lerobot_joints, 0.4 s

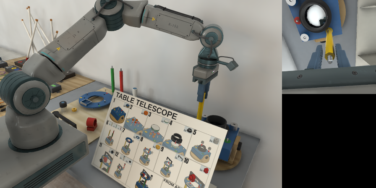R joints 5 56 -65 80 50 76 21, 513 -381 248, 0 0 -100, -100 4 0, 27. Torso joints 578. Base. Camera -198 -623 619, 72 53 -45, 60 -80 1
{"j1.pos": 4.7, "j2.pos": 55.5, "j3.pos": -65.4, "j4.pos": 79.6, "j5.pos": 50.1, "j6.pos": 76.3, "j7.pos": 20.8, "grip.pos": 25, "t1.pos": 577.6, "forward.pos": 0.0, "left.pos": 0.0, "turn_left.pos": 0.0}

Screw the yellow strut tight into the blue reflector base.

{"j1.pos": 8.9, "j2.pos": 49.8, "j3.pos": -54.6, "j4.pos": 79.7, "j5.pos": 40.9, "j6.pos": 71.3, "j7.pos": -30.8, "grip.pos": 25, "t1.pos": 577.7, "forward.pos": 0.0, "left.pos": 0.0, "turn_left.pos": 0.0}
